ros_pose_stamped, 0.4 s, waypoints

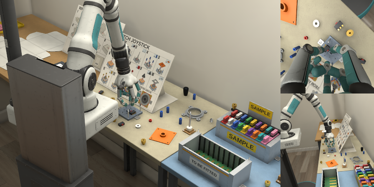R 473 79 879, 0 -20 -98, 44 88 -18, 33, tips 0 -26 147, 25 -8 147, -12 -17 93, -16 21 147, -25 -8 146. Base. Camera -980 -1042 2034, 69 50 -52, 59 -81 0
pose: {position: {x: 0.4729, y: 0.0787, z: 0.8790}, orientation: {x: 0.222, y: 0.970, z: -0.097, w: 0.021}}
gripper: {position: 0.0328}
thumb: {thumb_x: 0.0000, thumb_y: -0.0263, thumb_z: 0.1468}
index: {index_x: 0.0249, index_y: -0.0079, index_z: 0.1469}
middle: {middle_x: -0.0120, middle_y: -0.0166, middle_z: 0.0931}
ring: {ring_x: -0.0157, ring_y: 0.0213, ring_z: 0.1471}
little: {little_x: -0.0252, little_y: -0.0081, little_z: 0.1464}
base: {forward: 0.0000, left: 0.0000, turn_left: 0.000}

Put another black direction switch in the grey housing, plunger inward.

pose: {position: {x: 0.4646, y: 0.1101, z: 0.8918}, orientation: {x: -0.127, y: 0.990, z: -0.051, w: 0.019}}
gripper: {position: 0.0331}
index: {index_x: 0.0235, index_y: -0.0079, index_z: 0.1469}
middle: {middle_x: -0.0119, middle_y: -0.0166, middle_z: 0.0931}
ring: {ring_x: -0.0153, ring_y: 0.0219, ring_z: 0.1471}
little: {little_x: -0.0250, little_y: -0.0081, little_z: 0.1463}
